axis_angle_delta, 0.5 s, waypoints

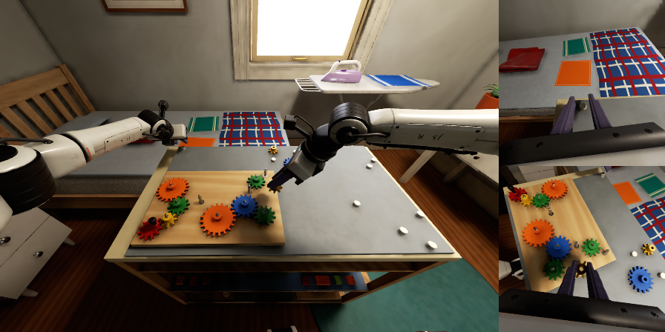R 479 -120 107, 28 37 -89, 80 -60 0, 22. L 807 235 59, 69 0 -72, 0 -100 0, 33. Base. Camera 152 -8 489, 73 -8 -68, -10 -99 0

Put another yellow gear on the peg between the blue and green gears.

right position: 2.9 7.5 -0.4; rotation: 0.65 -0.76 -0.11 0.4; gripper: 0.0
left position: 0.0 0.0 0.0
base: 0.0 0.0 0.0
